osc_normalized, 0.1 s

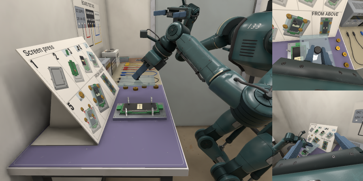R 438 -96 343, 76 65 -7, 65 -75 13, 110. L 569 132 123, 67 -23 -71, -34 -94 -1, 23. Base. Camera 543 748 304, 5 -93 -37, -100 -4 -4

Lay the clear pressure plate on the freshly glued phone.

[0.000, 0.000, 0.000, 0.000, 0.000, 0.000, -1.00, -0.014, 0.114, -0.050, 0.000, 0.001, 0.006, 0.78, 0.000, 0.000, 0.000]
